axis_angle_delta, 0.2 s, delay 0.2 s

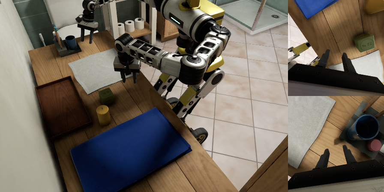R 469 -419 55, 32 17 -93, 70 -70 12, 44. L 420 101 116, -6 -4 -100, 81 -59 -2, 40. Base. Camera 711 786 794, -32 -60 -73, -88 48 -1

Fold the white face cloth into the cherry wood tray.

right position: 0.0 7.1 1.8; rotation: -0.28 0.30 0.91 34.1; gripper: 4.0
left position: 2.3 -10.0 -1.8; rotation: 0.08 -0.05 1.00 25.9
base: 0.0 0.0 0.0
